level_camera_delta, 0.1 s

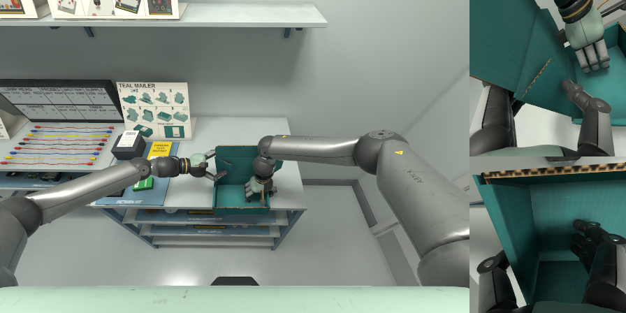R 110 767 381, 3 100 1, -100 3 -3, 76, tips 0 -47 145, 23 47 146, 0 46 146, -23 46 147. L -42 624 447, 87 37 32, 1 63 -78, 41, tips 0 32 145, 23 -27 146, 0 -27 146, -23 -27 147. Base. Head 0 52. Camera 1639, 0 79 61, 100 0 0

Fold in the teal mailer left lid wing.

R503513498500500495504t500499500i500505501m500504500r500499501 L490504495472500499493t500495499i500503499m500503500r500503499 B500500500
